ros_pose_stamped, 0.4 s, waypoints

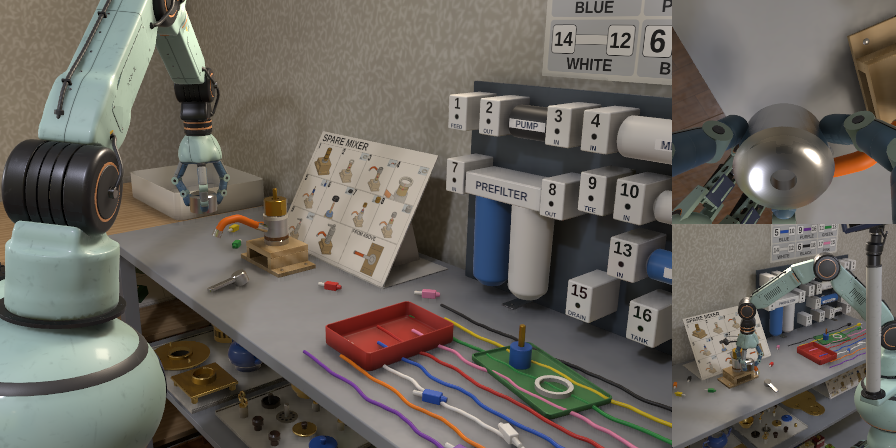R 402 387 162, 0 0 -100, 53 -85 0, 54, tips 0 -35 146, 30 17 146, -30 17 146. Base. Camera -345 -907 547, 63 72 -29, 75 -66 -1
pose: {position: {x: 0.4016, y: 0.3871, z: 0.1615}, orientation: {x: 0.961, y: 0.277, z: 0.002, w: 0.001}}
gripper: {position: 0.0537}
thumb: {thumb_x: 0.0000, thumb_y: -0.0349, thumb_z: 0.1455}
index: {index_x: 0.0304, index_y: 0.0171, index_z: 0.1456}
middle: {middle_x: -0.0301, middle_y: 0.0173, middle_z: 0.1457}
base: {forward: 0.0000, left: 0.0000, turn_left: 0.000}

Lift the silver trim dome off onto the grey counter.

pose: {position: {x: 0.3746, y: 0.4002, z: 0.0637}, orientation: {x: 0.994, y: 0.112, z: 0.003, w: -0.001}}
gripper: {position: 0.0388}
thumb: {thumb_x: 0.0000, thumb_y: -0.0243, thumb_z: 0.1424}
index: {index_x: 0.0157, index_y: 0.0092, index_z: 0.1407}
middle: {middle_x: -0.0163, middle_y: 0.0095, middle_z: 0.1410}
base: {forward: 0.0001, left: 0.0001, turn_left: 0.000}
